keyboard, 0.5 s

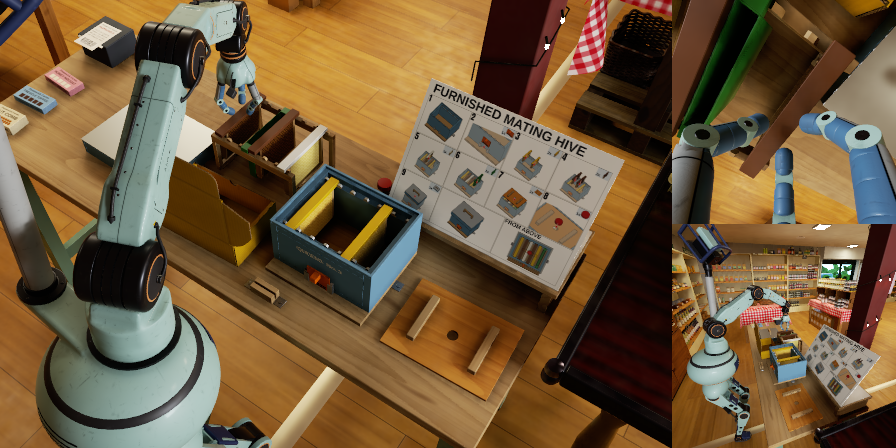R -229 1125 1275, 1 100 -1, -86 1 51, 33, tips 0 -24 147, 21 13 147, -21 12 146. Base. Camera 1284, 0 78 63, 100 0 0

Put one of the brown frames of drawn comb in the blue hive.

> a7 w3 z15 thumb 0 -8 0 index 7 2 -1 middle -7 4 0
